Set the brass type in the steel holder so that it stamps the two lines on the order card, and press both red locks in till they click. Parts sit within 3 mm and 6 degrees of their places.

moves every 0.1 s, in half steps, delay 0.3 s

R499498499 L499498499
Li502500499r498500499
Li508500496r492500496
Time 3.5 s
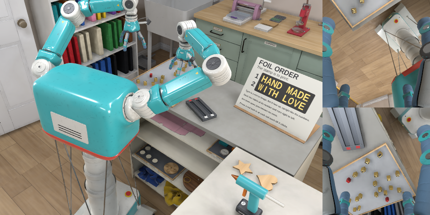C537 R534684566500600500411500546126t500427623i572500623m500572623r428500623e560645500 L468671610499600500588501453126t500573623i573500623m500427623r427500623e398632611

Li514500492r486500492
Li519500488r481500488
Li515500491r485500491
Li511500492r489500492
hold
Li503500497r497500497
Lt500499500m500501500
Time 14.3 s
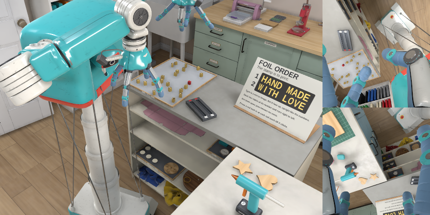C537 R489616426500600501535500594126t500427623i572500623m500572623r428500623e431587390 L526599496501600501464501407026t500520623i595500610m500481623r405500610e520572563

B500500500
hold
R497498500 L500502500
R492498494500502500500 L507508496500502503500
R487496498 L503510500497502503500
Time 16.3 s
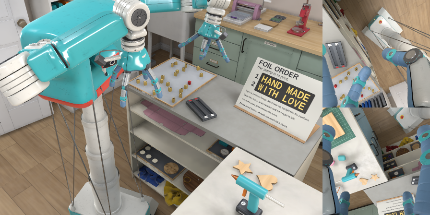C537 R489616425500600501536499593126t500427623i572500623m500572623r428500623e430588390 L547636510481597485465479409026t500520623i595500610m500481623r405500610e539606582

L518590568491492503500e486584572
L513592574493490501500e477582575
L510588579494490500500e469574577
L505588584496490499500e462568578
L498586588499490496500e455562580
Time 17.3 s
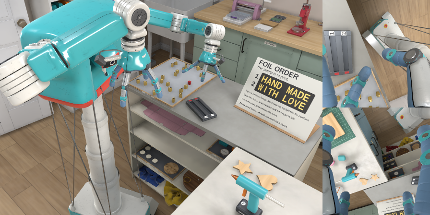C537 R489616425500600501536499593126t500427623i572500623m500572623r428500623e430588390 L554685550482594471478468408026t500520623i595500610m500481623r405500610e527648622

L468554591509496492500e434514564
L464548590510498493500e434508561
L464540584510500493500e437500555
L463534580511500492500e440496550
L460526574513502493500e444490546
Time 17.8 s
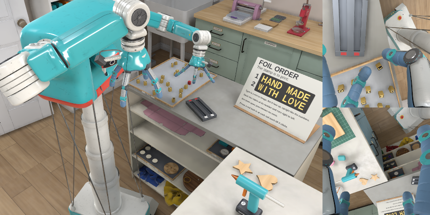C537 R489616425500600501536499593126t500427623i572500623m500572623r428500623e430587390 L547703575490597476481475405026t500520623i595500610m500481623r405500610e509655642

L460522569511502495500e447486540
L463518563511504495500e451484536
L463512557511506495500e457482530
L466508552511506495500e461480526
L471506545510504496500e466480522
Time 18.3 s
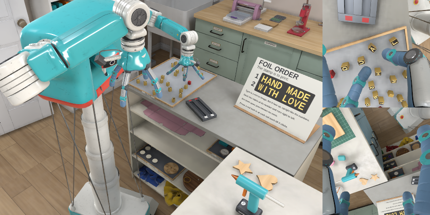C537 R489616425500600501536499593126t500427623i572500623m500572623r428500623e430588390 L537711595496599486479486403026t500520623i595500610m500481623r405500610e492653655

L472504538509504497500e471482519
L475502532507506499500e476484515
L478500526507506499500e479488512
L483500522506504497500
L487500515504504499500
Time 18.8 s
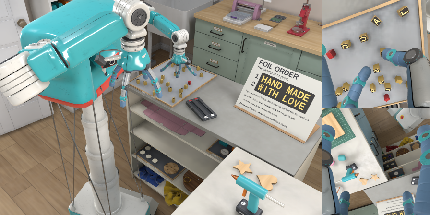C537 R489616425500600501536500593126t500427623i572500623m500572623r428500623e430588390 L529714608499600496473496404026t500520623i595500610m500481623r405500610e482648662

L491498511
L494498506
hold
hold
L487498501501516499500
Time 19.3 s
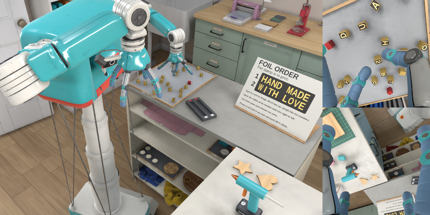C537 R489616425500600501536499593126t500427623i572500623m500572623r428500623e430588390 L526714612500600500470500405026t500520623i595500610m500481623r405500610e478645665

L476500501501534499500
L476518501501546499500
L480538500501552499500
L486556500500554500500
L490566501500554500500
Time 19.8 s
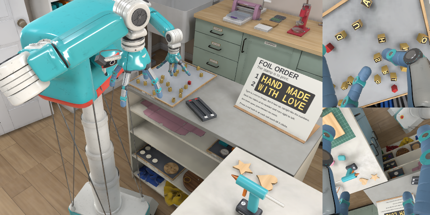C537 R489616425500600501536499593126t500427623i572500623m500572623r428500623e430588390 L522715613500600500455500411026t500520623i595500610m500481623r405500610e477642666

L494560500500548500500
L496546499500538500500
L497526500500522500500
L499514501
hold
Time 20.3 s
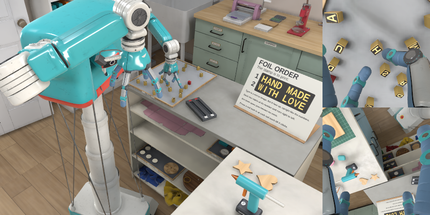C537 R489616425500600501536499593126t500427623i572500623m500572623r428500623e430588390 L520731613500600500419501442026t500520623i595500610m500481623r405500610e477647664

hold
hold
L500504500500498500500
L500512500
L500516500500498500500e492520494
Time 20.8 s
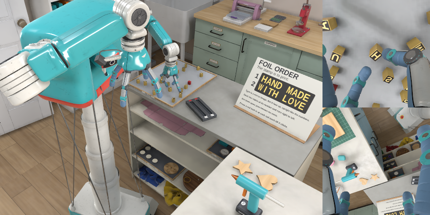C537 R489616425500600501536499593126t500427623i572500623m500572623r428500623e430588390 L520734613500600500415500447026t500520623i595500610m500481623r405500610e478649663

L500516500
R497498500 L499514501
L499510499t500496500i502500498m500504500r498500498
L499506499t500495500
Lt500495500m500505500
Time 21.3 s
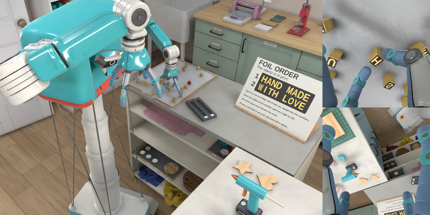C537 R489616425500600501536499593126t500427623i572500623m500572623r428500623e430588390 L520738613500600500416500446026t500520623i595500610m500481623r405500610e477653662

Lt500495500i502500498m500505500r498500498
L499498501t500495500m500505500
Lt500499499m500501499
Lt500498498i501500499m500504497r499500499
Li499500500r501500500
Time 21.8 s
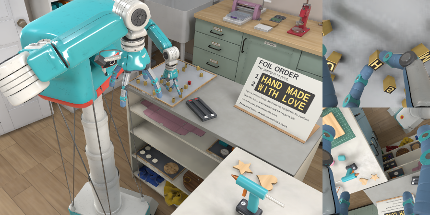C537 R489616425500600501536499593126t500427623i572500623m500572623r428500623e430588390 L520739612500600500416500446016t500514624i594500610m500485624r406500610e477654661

Lt500496498m500506498
L500496500t500496499m500505499
L500486500
L500474500
L500462497i503500498r497500498
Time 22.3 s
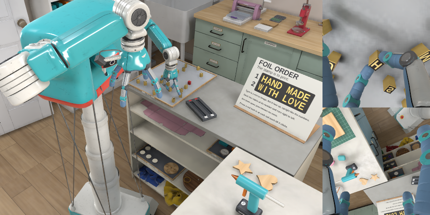C537 R489616425500600501536500593126t500427623i572500623m500572623r428500623e430588390 L520739613500600500416500446015t500514623i590500613m500486623r410500613e477654661

L504452493499502499500
L522452476
L539460457500502500500
L556476440500504500500
L564490431
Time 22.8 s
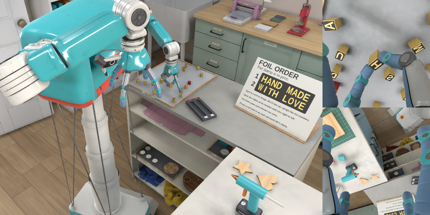C537 R489616425500600501536500593126t500427623i572500623m500572623r428500623e430588390 L521731611501600500416501447014t500514623i591500613m500486624r409500613e478649663

L565496426499504501500
L565496426500504500500e561550433
L565496426500504500500e559544429
L565498426500504500500e559532426
L565498426500504500500e558524425
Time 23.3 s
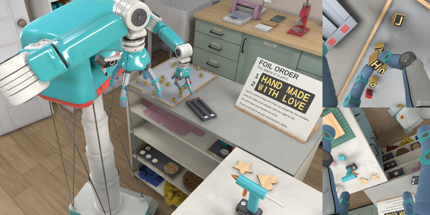C537 R489616425500600501536500593126t500427623i572500623m500572623r428500623e430588390 L537727594500600500414500449014t500514623i592500612m500486624r408500612e492658653

L565498426500506500500e555518422
L564496428e553512419
L564496431499504499500
L556502437
L548508446501504499500
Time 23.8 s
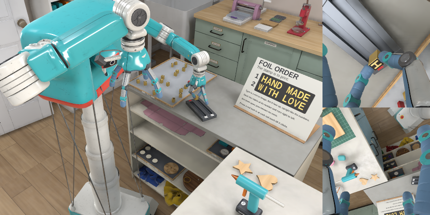C537 R489616425500600501536500593126t500427623i572500623m500572623r428500623e430588390 L556727574500600500412500453014t500514623i592500612m500486624r408500612e508666632

L535514458
L523516472499502499500
L512514486
L504510496
hold
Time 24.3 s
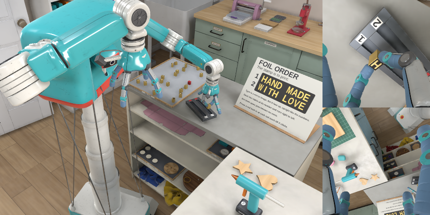C537 R489616425500600501536499593126t500427623i572500623m500572623r428500623e430588390 L569729559500600501411500455014t500514623i592500612m500486624r408500612e519667612

hold
hold
L504496501
L508498500
L504502499
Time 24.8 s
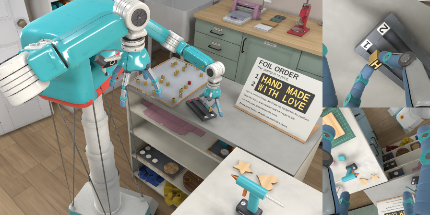C537 R489616425500600501536499593126t500427623i572500623m500572623r428500623e430588390 L570732558500600500410500455014t500514623i592500612m500486624r408500612e520667609

L500508500
L499512501
L497514503
L497512500
L497510500
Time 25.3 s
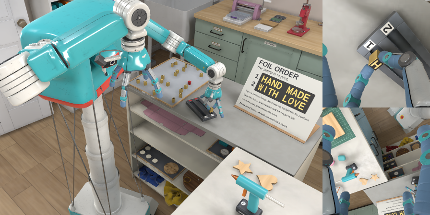C537 R489616425500600501536499593126t500427623i572500623m500572623r428500623e430588390 L572733558500600500411500455014t500514623i592500612m500486624r408500612e520667608

L499508499
L500506500
L501502499
L500498497
L499498499
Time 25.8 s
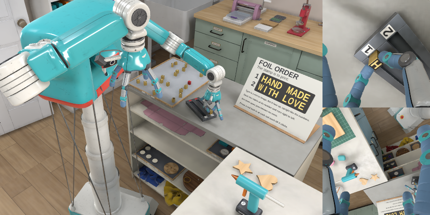C537 R489616425500600501536499593126t500427623i572500623m500572623r428500623e430588390 L572737558500600500410500455014t500514623i592500612m500486624r408500612e520668607

L499500501
L499500501
hold
hold
Lt500498500m500503499
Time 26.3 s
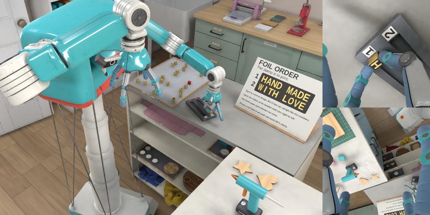C537 R489616425500600501536499593126t500427623i572500623m500572623r428500623e430588390 L572738558500600500411500455014t500514623i592500612m500486624r408500612e520668606

Lt500500499m500501500
Lt500501500m500498500
Lt500503500m500497500
Lt500504500m500496500
Lm500497500
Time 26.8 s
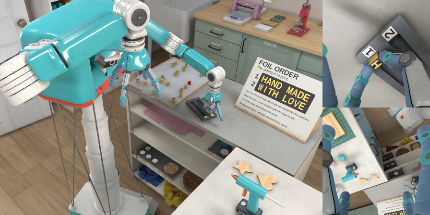C537 R489616425500600501536499593126t500427623i572500623m500572623r428500623e430588390 L572738557500600500411500455016t500514624i592500612m500485624r408500612e520668606

Li502500499r498500499
Li503500497r497500498
L497492500t500499500i503500497m500500499r497500497
L497482500i503500497
L494472506500504500500r498500498e498498513
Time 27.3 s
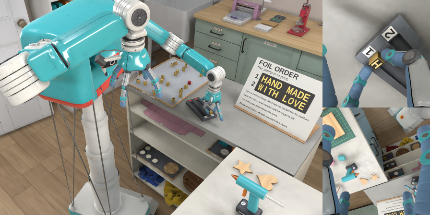C537 R489616425500600501536499593126t500427623i572500623m500572623r428500623e430588390 L572738558500600500411500455023t500519624i592500612m500481624r407500612e520668606

L488464514500512500500r498500498e497496525
L474468528500516500500t500502499m500498500r498500498
L459476544500520500500r498500498
L447486557500522500500t500502500r498500498
L439492567500524500500r498500498
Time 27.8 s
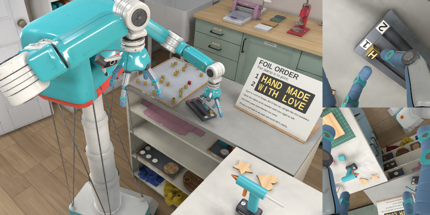C537 R489616425500600501536499593126t500427623i572500623m500572623r428500623e430587390 L570732559501600500408500461022t500518624i596500609m500482623r407500612e520667609

L434496569500526500500r498500498e456490584
L433496572500528500500e453486581
L435498571500526500500
L433498572500526500500
L436500567500526500500
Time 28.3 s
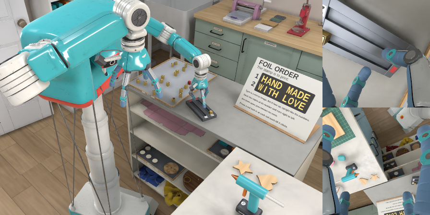C537 R489616425500600501536499593126t500427623i572500623m500572623r428500623e430588390 L554730576501600500402501482026t500520623i596500609m500480623r410500613e511665630

L445502558500524500500
L457508547500520500500
L467514535501518501500
L478514524501512501500
L487512512500506500500
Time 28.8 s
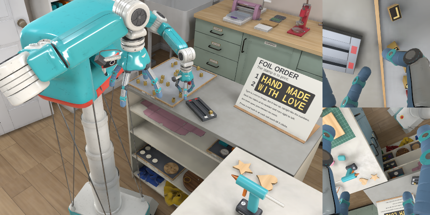C537 R489616425500600501536499593126t500427623i572500623m500572623r428500623e430588390 L538730594501600500400501506026t500520623i596500609m500480623r410500614e499657649

L494508506
hold
L500498500
hold
hold
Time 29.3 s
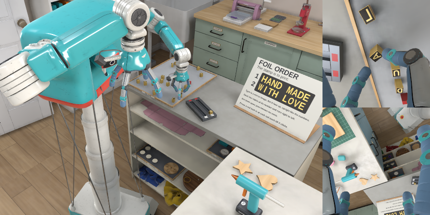C537 R489616425500600501536499593126t500427623i572500623m500572623r428500623e430588390 L534734598501600500401501514026t500520623i596500609m500480623r410500614e495654653

L500504500
L501510501499502501500
L501514501
L499516501
L499514501e493516493
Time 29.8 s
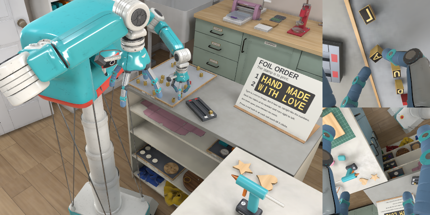C537 R489616425500600501536499593126t500427623i572500623m500572623r428500623e430588390 L534735598500600500401500514026t500520623i596500609m500480623r410500614e495655653

L499510501t500495500m500504500r494500495
L497506500
Lt500494500m500505500
L500500500t500494500m500505500
Lt500494500m500505500
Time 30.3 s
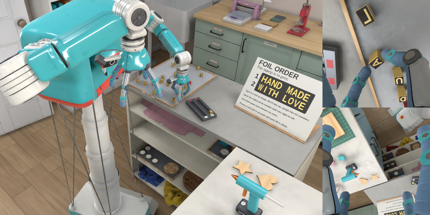C537 R489616425500600501536499593126t500427623i572500623m500572623r428500623e430587390 L534739598500600500401500515023t500518623i596500609m500481623r408500613e494657652

Lt500499499m500501499r499500499
Lt500498498i498500502m500504498r501500500
Lr502500501
Lt500495498i497500503m500506498r502500501
L499496501i496500504
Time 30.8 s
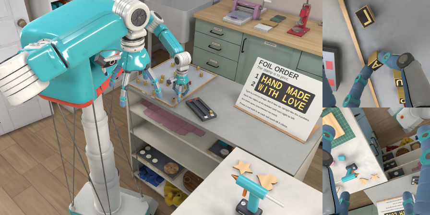C537 R489616425500600501536499593126t500427623i572500623m500572623r428500623e430587390 L534739598500600500401500515015t500513624i596500609m500484624r404500609e494658652

L499486501
L500474500t500496499i498500501r498500498
L501460499500494500500
L504452493500486500500
L519452479500480500500
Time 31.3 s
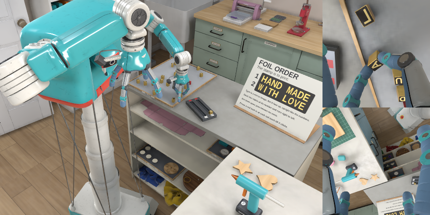C537 R489616425500600501536500593126t500427623i572500623m500572623r428500623e430587390 L534738598500600500401500515014t500512623i592500613m500484624r411500614e494657652

L538458461500478500500
L553472443500476500500
L561486433501474501500
L565494429501474501500
L565496429500472500500e547536422
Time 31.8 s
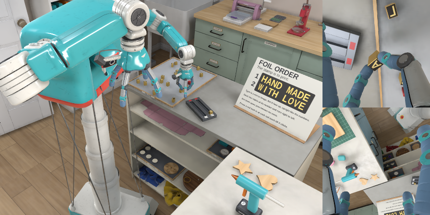C537 R489616425500600501536500593126t500427623i572500623m500572623r428500623e430587390 L540727592500600500400500499014t500512624i588500615m500485624r412500615e498655651

L565496429500472500500e544530419
L564498431500474500500e543520417
L556502437500476497500
L548508449501478499500
L535514461500480500500
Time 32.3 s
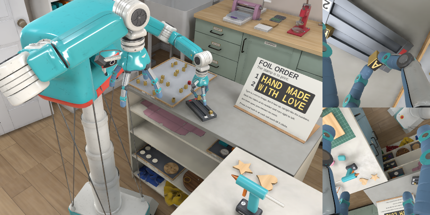C537 R489616425500600501536500593126t500427623i572500623m500572623r428500623e430588390 L559726573499600500404499473014t500512624i588500616m500485624r412500615e512664631

L525518474499484499500
L512516486499490499500
L506508494
L500502500
hold
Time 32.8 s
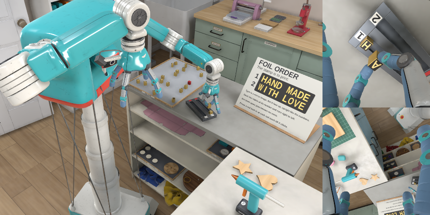C537 R489616425500600501536500593126t500427623i572500623m500572623r428500623e430587390 L569730561500600500410500456014t500512624i588500616m500485624r412500615e519666614

hold
hold
L497506500501502499500
L497512500
L497514500
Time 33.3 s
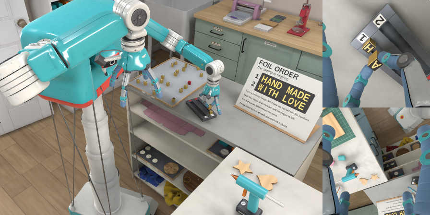C537 R489616425500600501536499593126t500427623i572500623m500572623r428500623e430587390 L570731561500600500410500456014t500512624i588500616m500485624r412500615e519667612

L499514501
L499514501
L497512500
L499508499
L499504499
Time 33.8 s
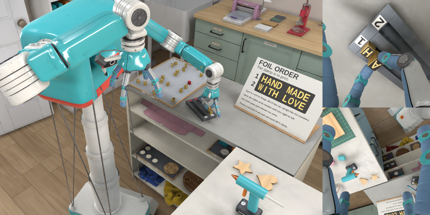C537 R489616425500600501536499593126t500427623i572500623m500572623r428500623e430587390 L570735561500600500410501456014t500512624i588500616m500485624r412500615e519668611

L500502497
hold
L501498499
L500498500
hold
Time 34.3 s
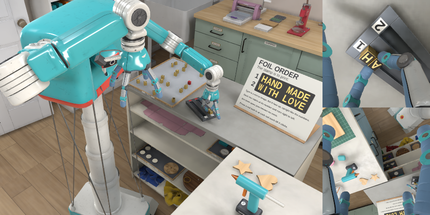C537 R489616425500600501536500593126t500427623i572500623m500572623r428500623e430587390 L570737561500600500410500456014t500512624i588500616m500485624r412500615e519668610

hold
L499498501t500498499i502500498m500503499r498500499
Lt500499500i501500500m500501500r499500500
Lt500502500m500498500
Lt500503500m500497500
